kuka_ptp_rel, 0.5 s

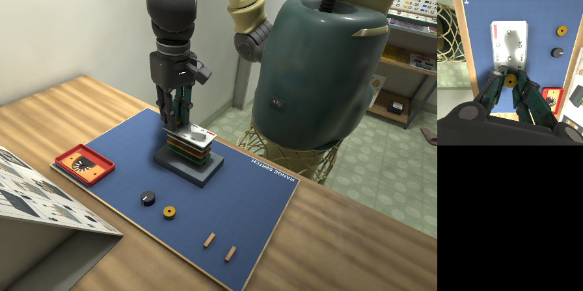R joints 157 13 32 114 -27 -55 139, 609 -43 941, 0 1 -100, 99 -10 0, 22. Torso joints 409. Camera 927 346 1291, -59 -47 -65, -68 73 10

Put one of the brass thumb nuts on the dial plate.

PTP_REL {A1 -0.02, A2 -0.03, A3 0.04, A4 -0.07, A5 0.23, A6 -0.25, A7 0.03}
GRIP(37.2)
